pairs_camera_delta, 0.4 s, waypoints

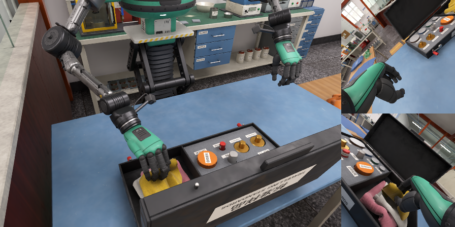R -27 155 590, 23 91 34, 64 12 -76, 0, tips 15 45 121, 21 59 126, 4 60 126, -13 52 122, -28 55 109. L 405 -126 829, -1 80 60, -27 -58 77, 24, tips 15 -27 124, 21 -67 126, 4 -66 125, -13 -67 122, -28 -68 109. Base. Camera 546, 1 -79 -61

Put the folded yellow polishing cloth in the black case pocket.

R: position x=-4 y=-2 z=+9 rotation rx=-0.9 ry=+1.0 rz=-1.3 thumb thumb_x=+4 thumb_y=+23 thumb_z=-12 index index_x=-1 index_y=-19 index_z=-8 middle middle_x=+1 middle_y=-10 middle_z=-5 ring ring_x=+0 ring_y=+1 ring_z=+0 little little_x=+0 little_y=+1 little_z=+0 | L: position x=+0 y=+0 z=+0 grip=+1 thumb thumb_x=+0 thumb_y=+0 thumb_z=+0 index index_x=+0 index_y=+1 index_z=-1 middle middle_x=+0 middle_y=+0 middle_z=+0 ring ring_x=+0 ring_y=+0 ring_z=+0 little little_x=+0 little_y=+0 little_z=+0 | base forward=+0 left=+0 turn_left=+0.0
